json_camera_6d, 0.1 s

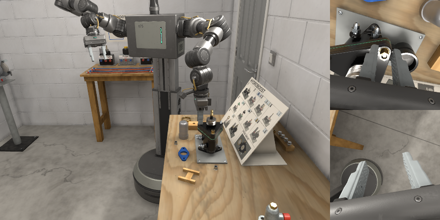R -359 -280 1258, 23 97 2, -88 22 -42, 56. L 161 47 1063, 3 91 40, 1 -40 91, 22. Base. Camera 630, -3 -91 -41
{"right": {"position": [-0.359, -0.280, 1.258], "rotation": [0.412, -0.078, -0.908, -0.882, 0.217, -0.419], "gripper": 0.056}, "left": {"position": [0.161, 0.047, 1.063], "rotation": [-0.999, 0.029, 0.020, 0.006, -0.405, 0.914], "gripper": 0.022}, "base": [0.000, 0.000, 0.000]}

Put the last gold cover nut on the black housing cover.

{"right": {"position": [-0.359, -0.280, 1.258], "rotation": [0.412, -0.079, -0.908, -0.882, 0.217, -0.419], "gripper": 0.056}, "left": {"position": [0.161, 0.024, 1.056], "rotation": [-1.000, 0.015, 0.004, -0.002, -0.387, 0.922], "gripper": 0.022}, "base": [0.000, 0.000, 0.000]}
